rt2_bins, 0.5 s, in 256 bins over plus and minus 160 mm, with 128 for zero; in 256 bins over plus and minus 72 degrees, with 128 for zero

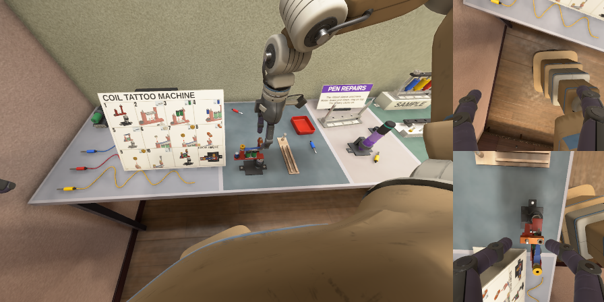R 340 -255 999, 0 0 -100, -94 33 0, 45, tips 0 -31 146, 0 31 147. L 283 298 1166, 0 0 -100, 0 -100 0, 126, tips 0 75 146, 0 -74 147. Base. Camera 89 -28 1357, 55 -23 -81, -38 -92 0

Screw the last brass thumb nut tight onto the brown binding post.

0 128 128 151 128 128 128 164 128 128 128 128 128 128 128 128 128 128 128 128 0 128 128 128 128 128 128 128 128 128
